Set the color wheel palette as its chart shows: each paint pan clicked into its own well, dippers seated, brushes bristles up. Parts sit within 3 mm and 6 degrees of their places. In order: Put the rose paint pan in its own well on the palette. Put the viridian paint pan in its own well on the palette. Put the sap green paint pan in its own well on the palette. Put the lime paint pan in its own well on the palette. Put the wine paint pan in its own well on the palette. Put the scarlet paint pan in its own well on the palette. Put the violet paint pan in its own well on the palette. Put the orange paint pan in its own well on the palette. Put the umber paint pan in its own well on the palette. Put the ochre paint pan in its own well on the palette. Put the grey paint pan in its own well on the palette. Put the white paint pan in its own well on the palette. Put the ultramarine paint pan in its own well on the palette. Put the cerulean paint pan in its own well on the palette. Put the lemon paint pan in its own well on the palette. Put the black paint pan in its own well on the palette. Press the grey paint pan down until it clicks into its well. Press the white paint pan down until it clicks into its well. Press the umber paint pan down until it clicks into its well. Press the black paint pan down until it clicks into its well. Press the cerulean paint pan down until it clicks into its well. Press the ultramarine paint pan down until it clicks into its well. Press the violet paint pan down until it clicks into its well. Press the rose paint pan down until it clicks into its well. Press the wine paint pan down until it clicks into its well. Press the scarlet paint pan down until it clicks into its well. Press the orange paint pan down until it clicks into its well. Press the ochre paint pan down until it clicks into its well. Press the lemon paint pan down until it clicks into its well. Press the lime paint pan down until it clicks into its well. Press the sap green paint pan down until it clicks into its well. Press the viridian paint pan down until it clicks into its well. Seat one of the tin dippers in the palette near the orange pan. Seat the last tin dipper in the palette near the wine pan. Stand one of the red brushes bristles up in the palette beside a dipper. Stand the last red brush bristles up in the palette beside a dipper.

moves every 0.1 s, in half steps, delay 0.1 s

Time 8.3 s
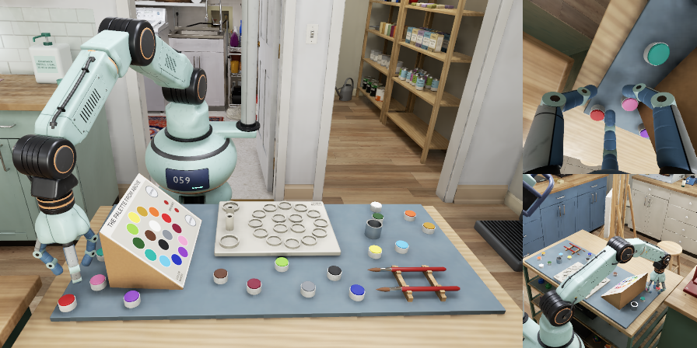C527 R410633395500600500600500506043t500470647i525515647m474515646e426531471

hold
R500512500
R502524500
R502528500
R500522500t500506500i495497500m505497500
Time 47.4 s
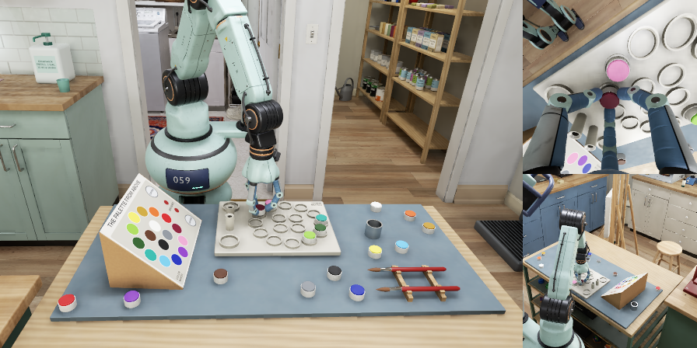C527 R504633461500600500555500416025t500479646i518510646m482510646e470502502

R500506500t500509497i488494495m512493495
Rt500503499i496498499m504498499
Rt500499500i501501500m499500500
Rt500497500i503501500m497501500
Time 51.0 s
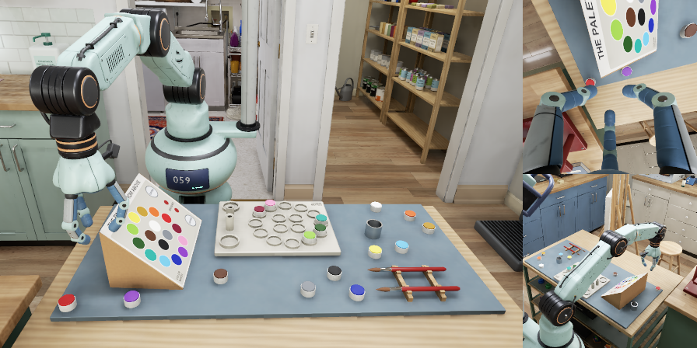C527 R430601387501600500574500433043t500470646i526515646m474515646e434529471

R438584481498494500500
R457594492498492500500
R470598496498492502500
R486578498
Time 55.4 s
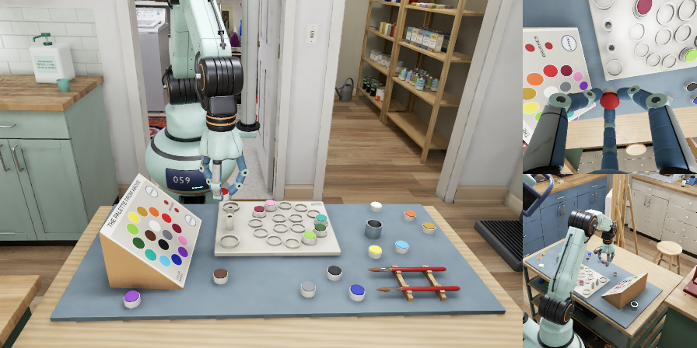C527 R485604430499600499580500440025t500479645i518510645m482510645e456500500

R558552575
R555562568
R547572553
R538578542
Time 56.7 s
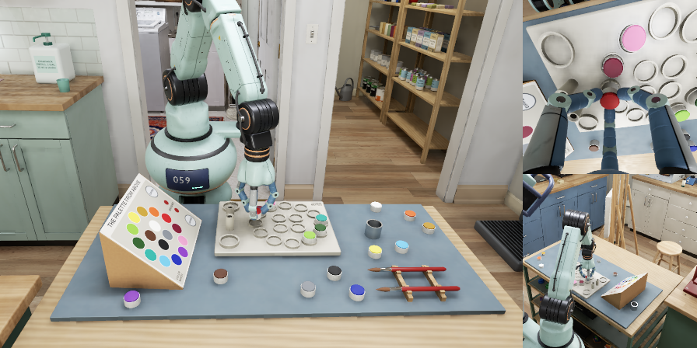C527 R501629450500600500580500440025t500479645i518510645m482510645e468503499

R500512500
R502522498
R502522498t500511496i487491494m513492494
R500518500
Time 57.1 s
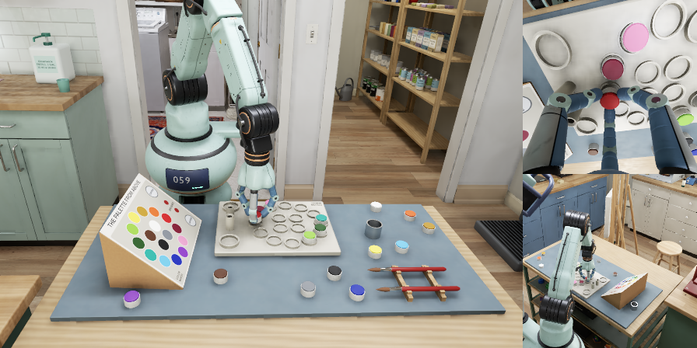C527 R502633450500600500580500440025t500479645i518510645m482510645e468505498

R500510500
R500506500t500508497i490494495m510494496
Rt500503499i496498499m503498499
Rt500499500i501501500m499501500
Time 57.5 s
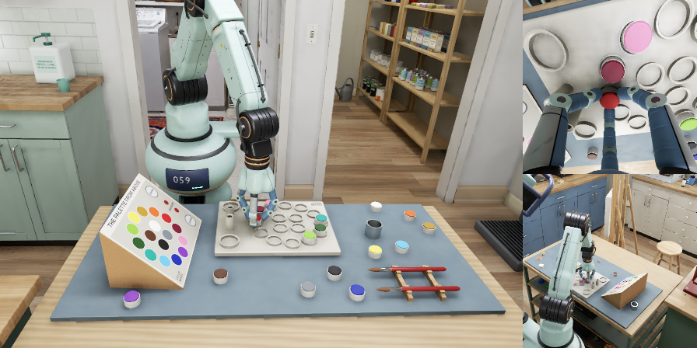C527 R502634450500600500580500440025t500479646i519510646m482510646e469506497

Rt500497500i503502500m497502500
Rt500496500i503502500m497502500
hold
Ri502501500m498501500
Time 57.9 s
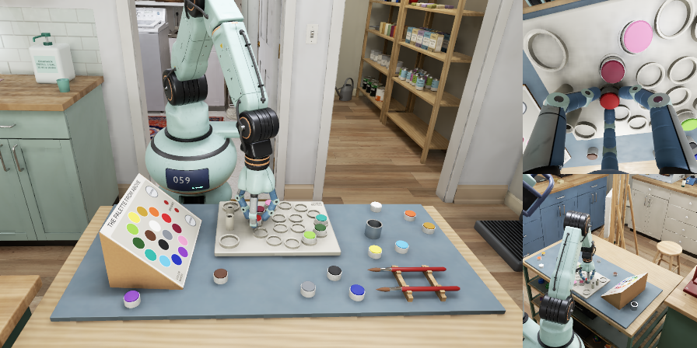C527 R502635450500600500580500440032t500475646i521512646m479512646e469506497

Rt500498500i502502500m498502500
Rm498502500
Rt500498501
Ri501501501m498501501
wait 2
R496482499t500498500i502501500m498502500
R490462497m497502500
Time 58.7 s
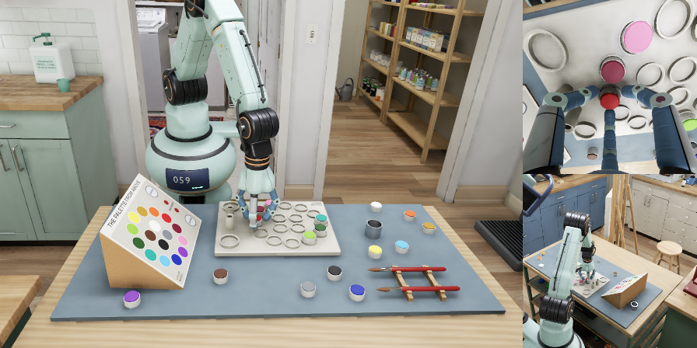C527 R502635450500600500580500440040t500472647i524514647m476514647e469506497

R476442486502498500500m498501500
R461428474504496501500m499500500
R447428458504496499500
R439434445504496499500
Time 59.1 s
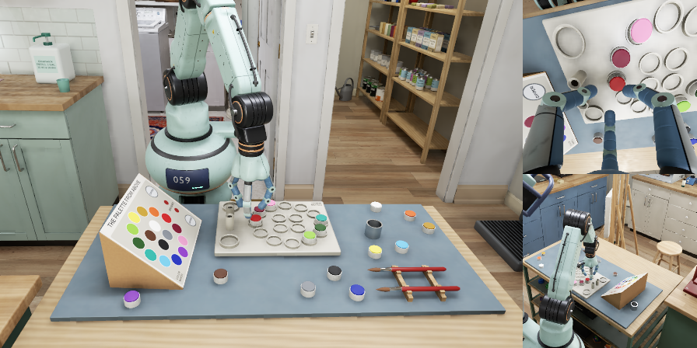C527 R497623447500600501581500441044t500470647i526515647m474515647e464501501

R436444436504498501500
R433452432504498501500
R434462428504496501500
R434468424504496501500
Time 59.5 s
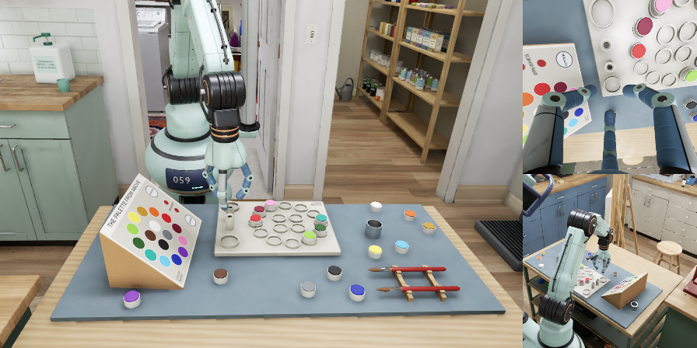C527 R483610433501600504582501443044t500470647i526515647m474515647e456500499

R433474420504496501500
R432482422504496503500
R431486419
R431492417502498500500
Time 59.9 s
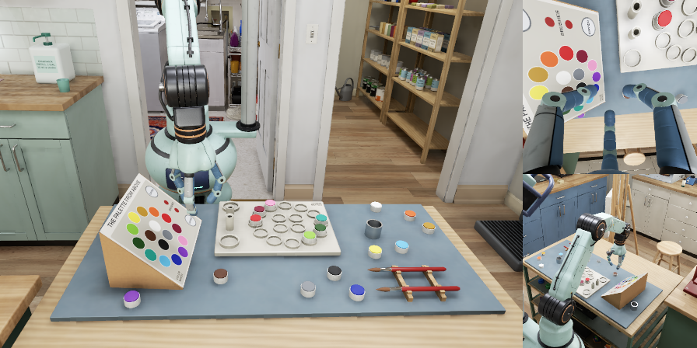C527 R468604416501600508584503446044t500470647i526515647m474515647e452507490

R433500418504496501500
R435508418504496501500
R435518416502496500500
R439532420502496500500
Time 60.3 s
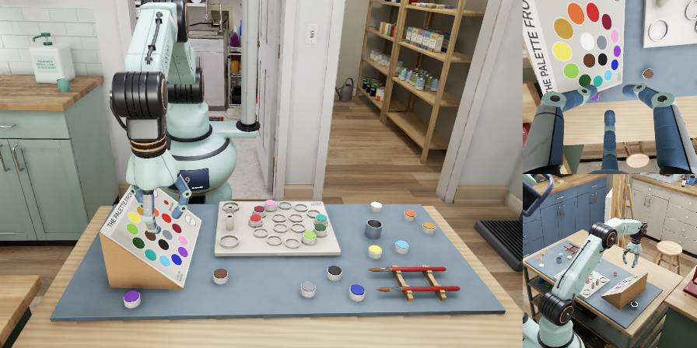C527 R454603398501599511585505448044t500470647i526515647m474515647e446522476

R451558436502496500500
R462580452502498500500
R481592475502498500500
R493594491502496500500
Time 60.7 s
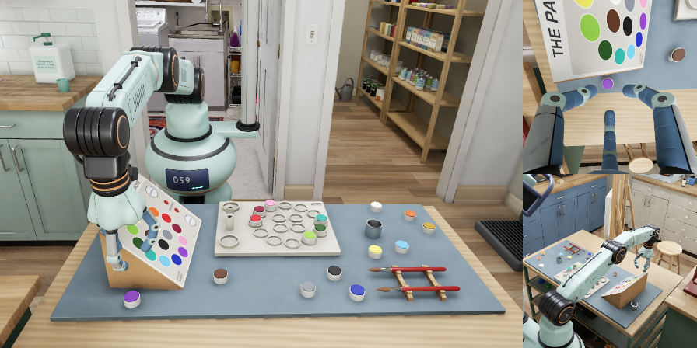C527 R443615384501599514587506450044t500470647i526515647m474515647e441549463

R502572500
R502550502502498500500
R502526500
R500510498
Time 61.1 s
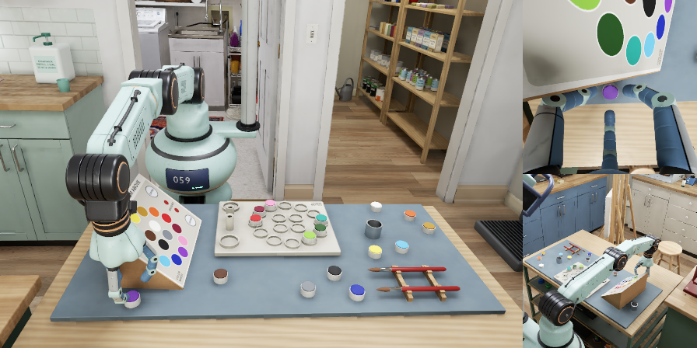C527 R442631384500599516588507452044t500470647i526515647m474515647e441559460

hold
R500500500
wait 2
R500514500
R500526500
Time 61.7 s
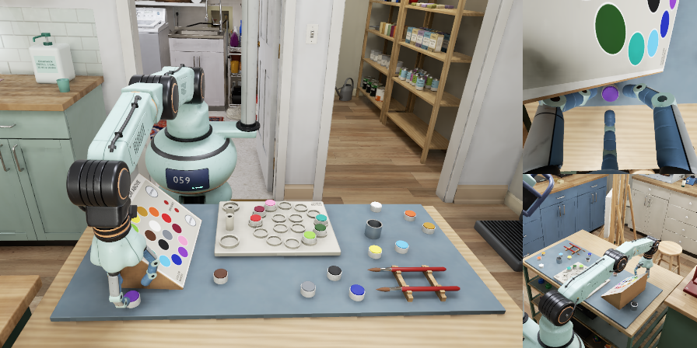C527 R442632384500599516588507452044t500470647i526515647m474515647e441560460

R500528500
R500520500t500506500i494497500m505497500
R500512500t500512500i490494500m511494500
R500506500t500504500i497498500m503498500
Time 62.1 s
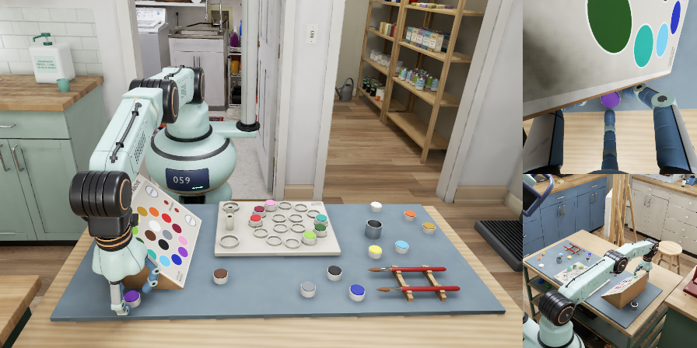C527 R442638384500599516588507452042t500471647i525515647m474515647e441562460

Rt500505498i493496497m507496497
Rt500509496i488493494m512493494
Rt500514494i482490491m517490491
Ri484491492m516491493
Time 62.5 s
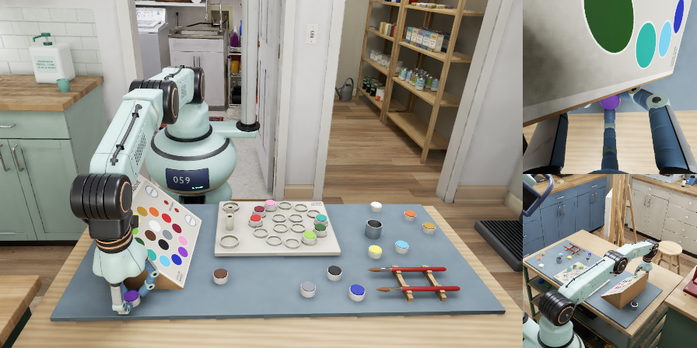C527 R442638384500599516588507452027t500479646i519511646m481510646e441563460

R500496500
R500482500m515492493
R500462500
R500434500
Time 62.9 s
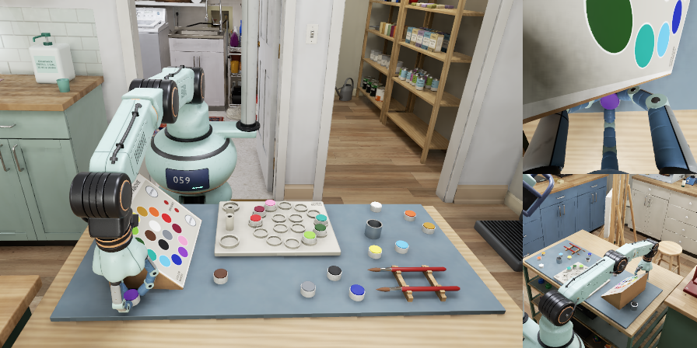C527 R442637384500599516588507452025t500479646i518510646m482510646e441562460

R502410500
R505398505
R511398510
R516396514
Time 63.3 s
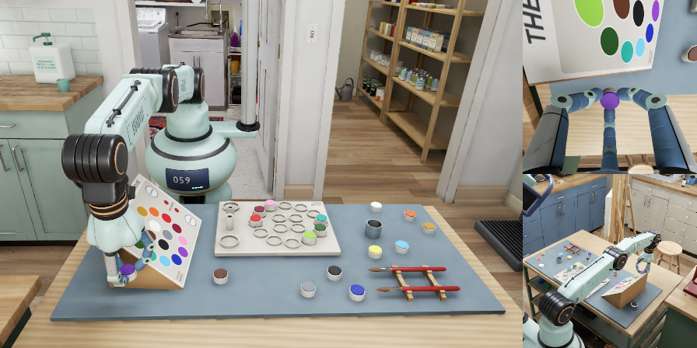C527 R443619384500599515588507452025t500479646i518510646m482510646e441555461

R523398523
R533406535
R542414542500498500500
R549424551
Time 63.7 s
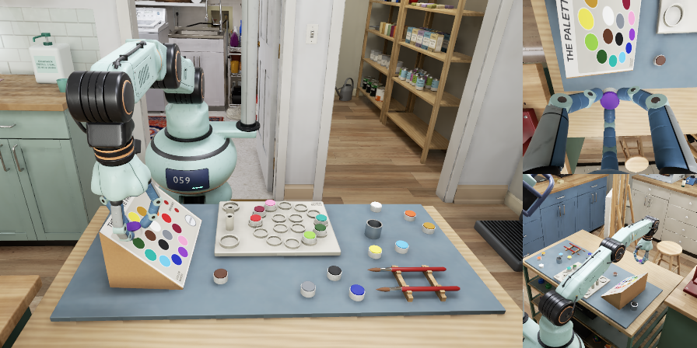C527 R446599387500599515588507452025t500479646i518510646m482510646e444540466

R556432559
R562442563
R565452570
R568462572
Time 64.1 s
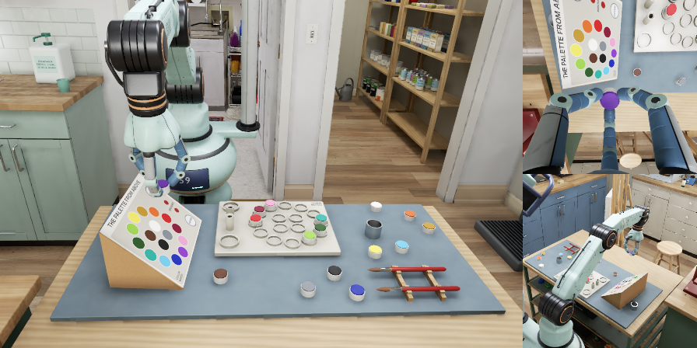C527 R460582401500599515588507453025t500479646i518510646m482510646e449519478

R568470574
R570478577
R570484577
R572492577
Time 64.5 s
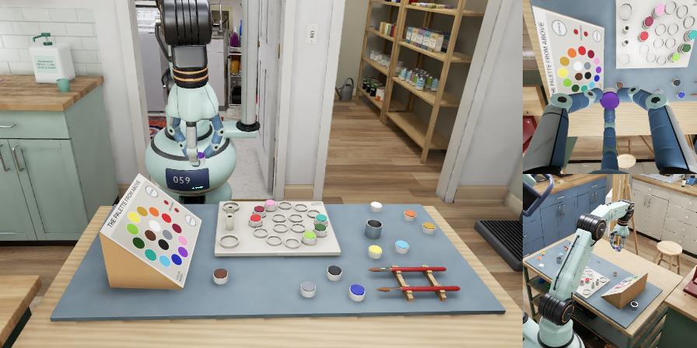C527 R473576416500599515588507453025t500479646i518510646m482510646e454505492

R572500577502498500500
R570508577
R570514577
R570520579500500498500
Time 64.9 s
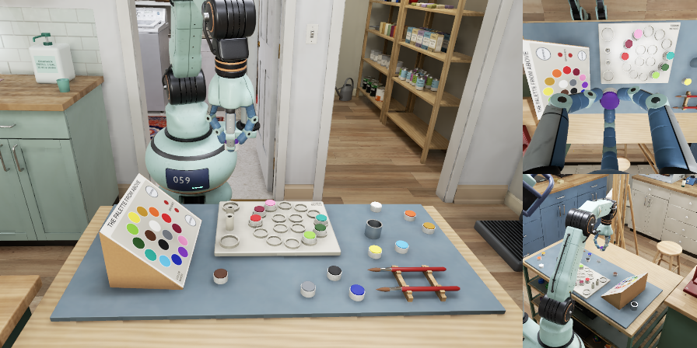C527 R490575435499599515588508454025t500479646i518510646m482510646e457497504

R568528576i486490493m516492492
R564538572
R563546570
R557554567
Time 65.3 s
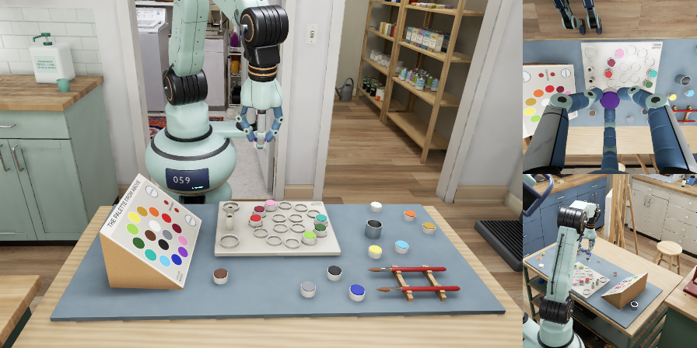C527 R505581452499599515589508454025t500479646i519510646m482510646e460493512

R552566562500498498500
R547578555i484491492
R540586546
R529594535
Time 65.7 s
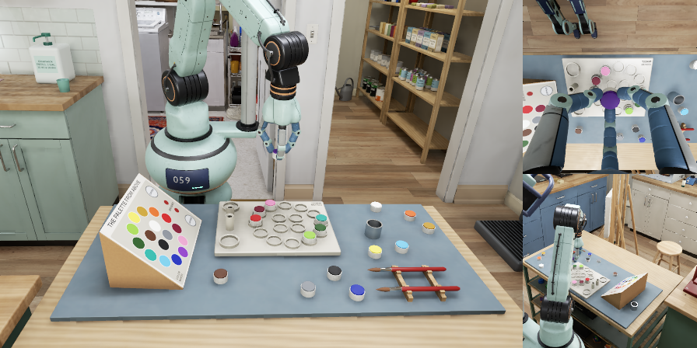C527 R516596466499599515589507455025t500479646i519510646m483510646e465494514

R521598525
R512598516
R507594509
R504574503
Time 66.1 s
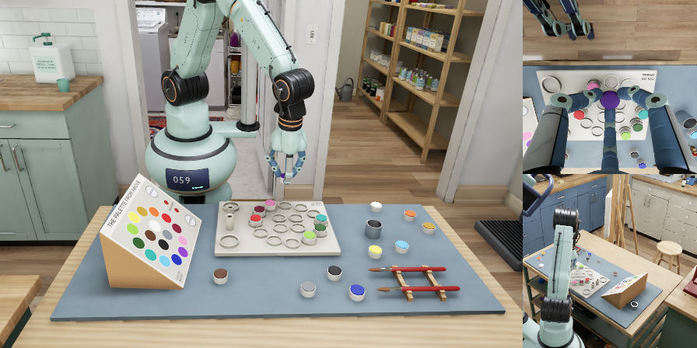C527 R521614472499599515589508455025t500479646i519510646m483510646e473499508

R500550502500498500500
R500524500
R500508500
hold
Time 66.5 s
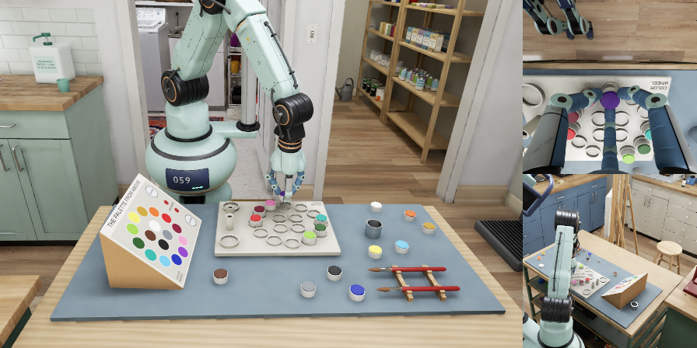C527 R522629472499599515589508456025t500479646i519510646m483510646e477504504

Ri484492492m514491492
hold
hold
R500512498
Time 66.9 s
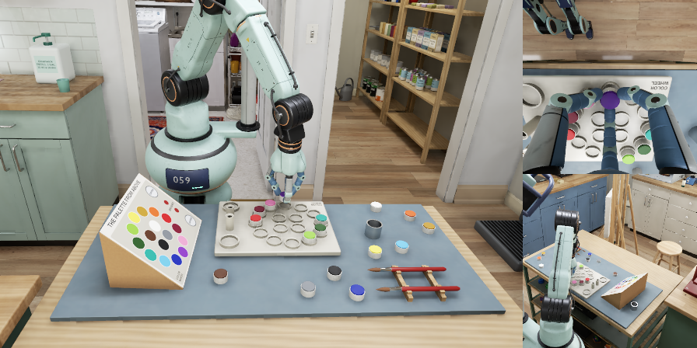C527 R522629472499599515589507456025t500479646i518510646m482510646e477504504

R500522498
R502522498
R502518500
R500510500
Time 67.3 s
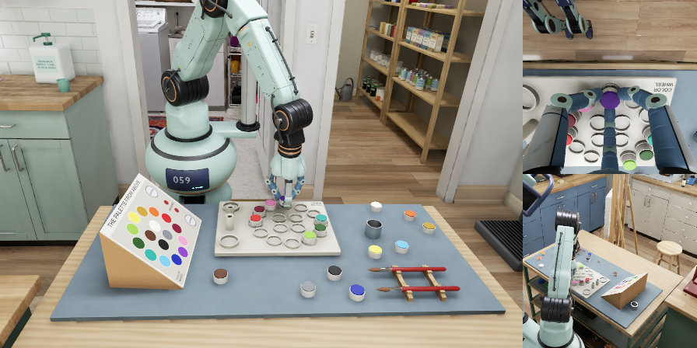C527 R522633472499599515589508456025t500479646i518510646m482510646e479506502

R500506500t500509497i488494495m511493495
R500502500t500503499i496498499m504498499
Rt500499500i501501500m499501500
Rt500497500i502502500m497502500
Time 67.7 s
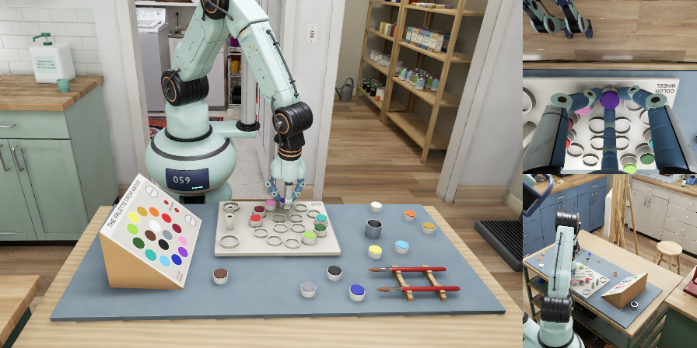C527 R522634472499599515589507456026t500479646i519510646m482510646e479507502

Rt500496499i503503499m495503500
hold
Rt500498500i503501500
Rt500498501i502501501m498501501
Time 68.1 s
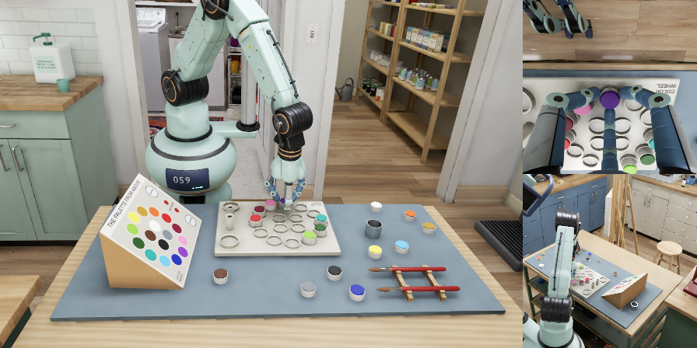C527 R522634472499599515589507456033t500475646i521512646m479512646e479507502

hold
Rm499501501
Rt500499500
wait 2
R498480498
R499462494
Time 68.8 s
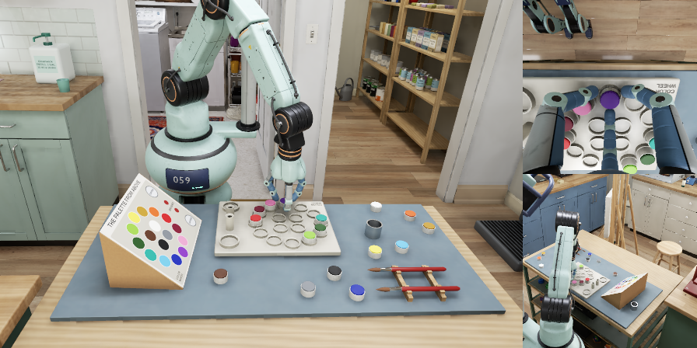C527 R522634472499599515589508456039t500472646i524514647m476514647e479507502

R499454492
R501458494
R501474496
hold
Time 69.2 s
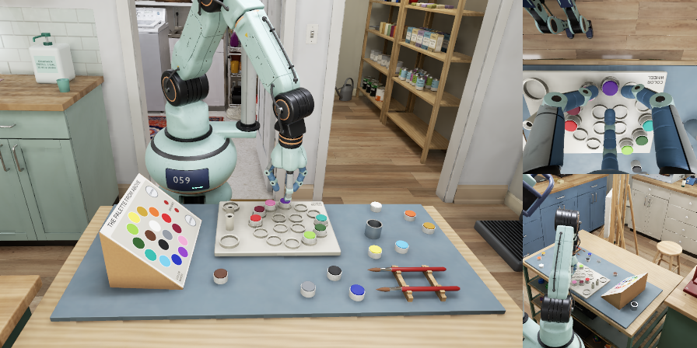C527 R522624471500599515589507455039t500472646i524514647m476514647e476503505

hold
hold
B500501500
B500504500
B500507500
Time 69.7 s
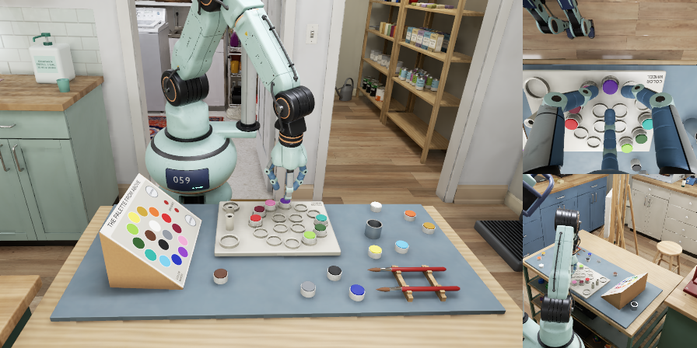C527 R522624471499599515589507456039t500472646i524514647m476514647e476503505

B500511500
B500515500
B501519500
B501522500
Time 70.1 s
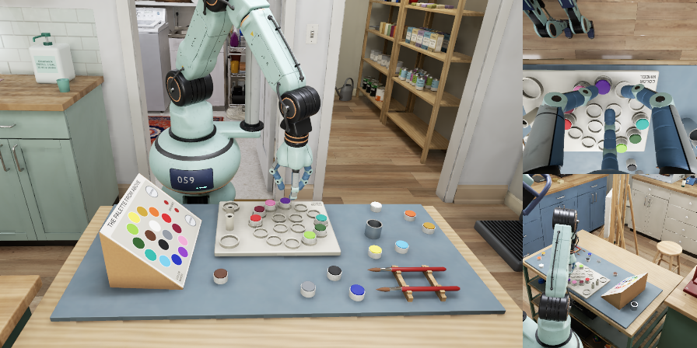C527 R526624471499599515589507456039t500472646i524514647m476514647e481503505

B501524500
B501527500
B501530501
B500533501
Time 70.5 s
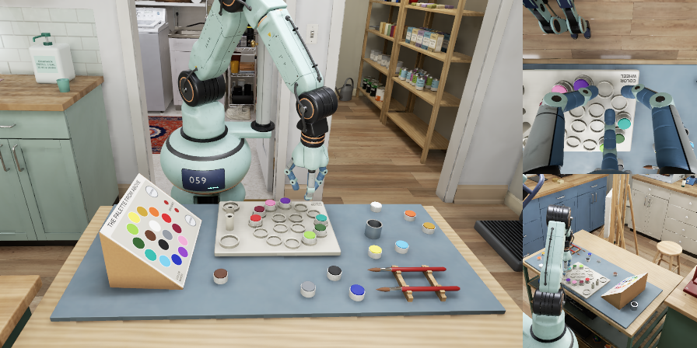C527 R537624471499599515589507456039t500472646i524514647m476514647e491503506

B500534500
B501536500
B501537500
R500500500 B501538500
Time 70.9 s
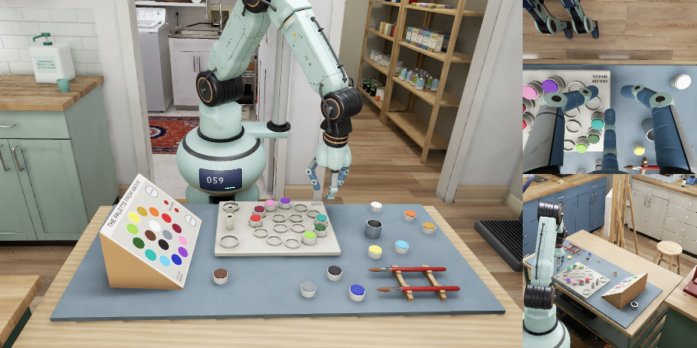C527 R552624472499599515589507456039t500472646i524514647m476514647e506503506

B501538500
B501538501
B501538501
B501537500
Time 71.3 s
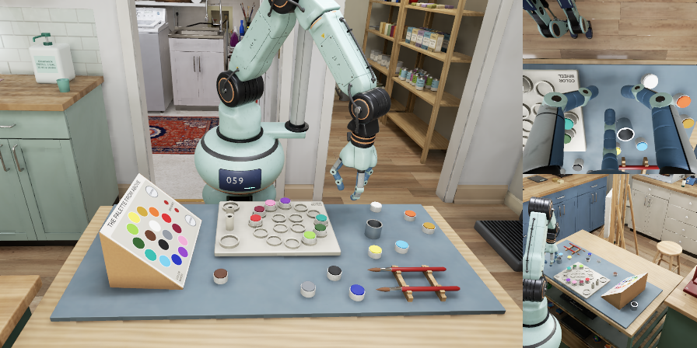C527 R567624473499599515589507456039t500472646i524514647m476514647e523503507

B501536500
B501534500
B501532500
B501530500
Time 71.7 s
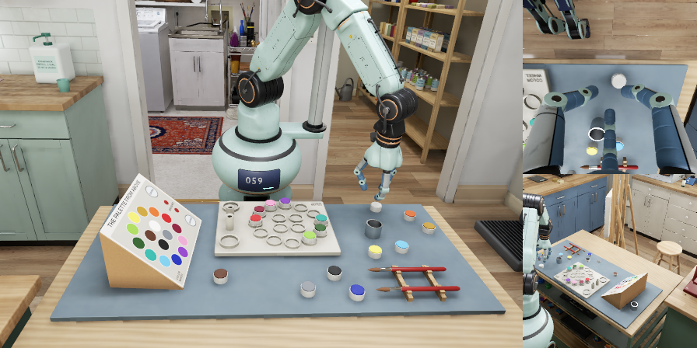C527 R583624474499599515589508456039t500472646i524514647m476514647e539503508

B501528501
B501525501
B500522500
B500519500
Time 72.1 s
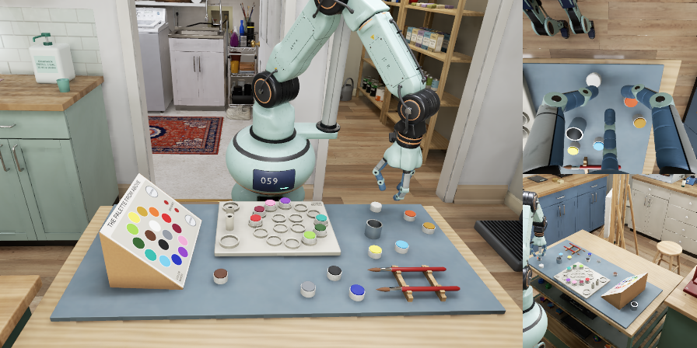C527 R598624474499599515589508456039t500472646i524514647m476514647e551503508

B500515500
B501512500
B501508500
B500504500
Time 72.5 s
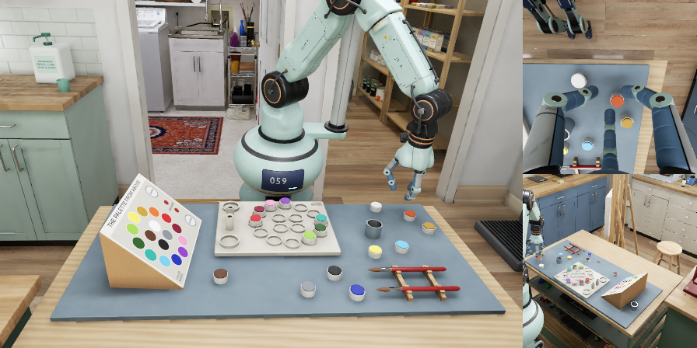C527 R604624475499599515589508456039t500472646i524514647m476514647e558503509

hold
hold
hold
hold
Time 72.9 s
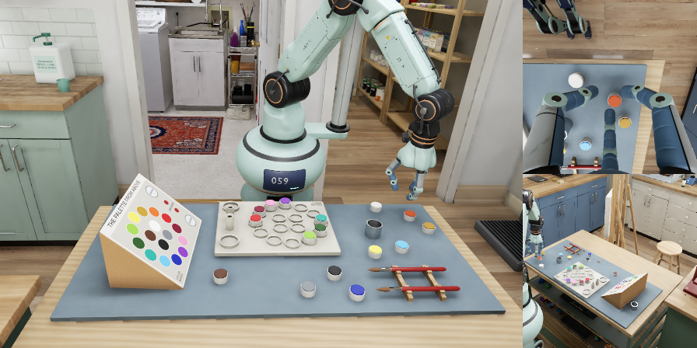C527 R605624475499599515589507456039t500472646i524514647m476514647e559503509

hold
hold
R503492492498500500500t500498500i502501500m498501500
R507488483494500499500
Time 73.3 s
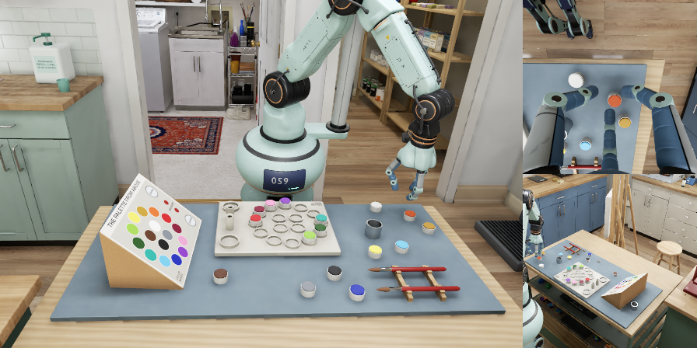C527 R605624475499599515589507456039t500472646i524514647m476514647e559503509

R512512473486500500500
R515540468480500499500i501501500
R512546475482502499500
R508536487486502500500
